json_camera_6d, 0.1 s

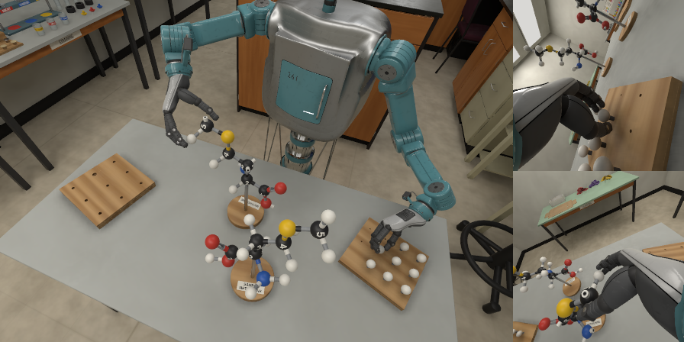R -145 -104 661, 65 74 17, -74 67 -9, 87, tips 15 -4 125, 24 98 126, 6 98 126. L 373 227 792, -28 90 33, 88 11 46, 32, tips 15 -23 124, 24 -70 125, 6 -70 125. Base. Camera 779, 5 -64 -77
{"right": {"position": [-0.145, -0.104, 0.661], "rotation": [0.182, 0.069, -0.981, -0.736, 0.671, -0.090], "gripper": 0.087, "thumb": [0.015, -0.004, 0.125], "index": [0.024, 0.098, 0.126], "middle": [0.006, 0.098, 0.126]}, "left": {"position": [0.373, 0.227, 0.792], "rotation": [-0.376, -0.421, 0.825, 0.883, 0.108, 0.458], "gripper": 0.032, "thumb": [0.015, -0.023, 0.124], "index": [0.024, -0.070, 0.125], "middle": [0.006, -0.070, 0.125]}, "base": [0.000, 0.000, 0.000]}

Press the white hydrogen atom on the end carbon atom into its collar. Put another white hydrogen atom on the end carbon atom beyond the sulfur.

{"right": {"position": [-0.143, -0.102, 0.662], "rotation": [0.182, 0.069, -0.981, -0.736, 0.671, -0.089], "gripper": 0.066, "thumb": [0.015, 0.007, 0.125], "index": [0.024, 0.088, 0.126], "middle": [0.006, 0.087, 0.126]}, "left": {"position": [0.373, 0.229, 0.792], "rotation": [-0.377, -0.421, 0.825, 0.883, 0.108, 0.458], "gripper": 0.023, "thumb": [0.015, -0.027, 0.124], "index": [0.024, -0.069, 0.125], "middle": [0.006, -0.069, 0.125]}, "base": [0.000, 0.000, 0.000]}
